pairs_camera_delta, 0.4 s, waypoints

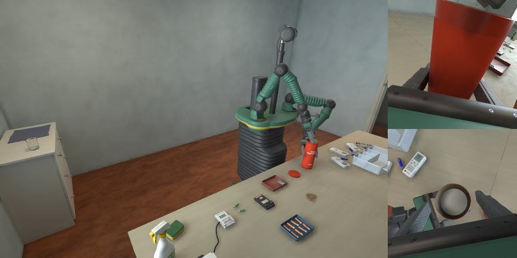R 895 72 1592, 39 90 19, -46 37 -81, 99. L 896 202 1626, -28 66 -70, -95 -11 28, 79. Base. Camera 981, -2 -91 -41

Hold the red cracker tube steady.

R: position x=-2 y=-3 z=-3 rotation rx=-0.1 ry=+0.2 rz=+0.2 grip=+5 | L: position x=+0 y=+0 z=+0 rotation rx=-0.6 ry=+0.3 rz=-0.1 grip=-3
